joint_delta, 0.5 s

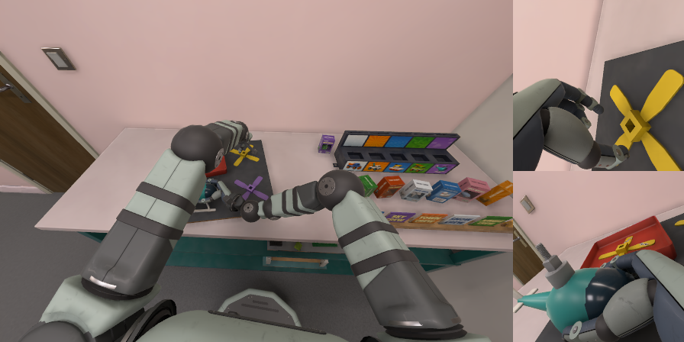R joints 94 -12 34 84 -41 33 10, 450 255 74, -19 97 -17, 98 20 0, 66, tips 13 0 104, 17 77 106, 3 80 105, -10 76 103. L joints 113 -13 -8 58 1 -14 -11, 719 155 64, 12 30 -95, -95 30 -2, 30, tips 13 -10 105, 13 -68 106, 5 -36 62, -9 -34 55. Torso joints 662. Base. Head 8 49. Camera 133 12 592, 65 9 -76, 14 -99 0

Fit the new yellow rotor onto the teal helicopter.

R501500501500502499502485t502531498i499482500m501491500r500496500 L484507495477482486480497t500496500i499503500m500500500r500500499 B500500500
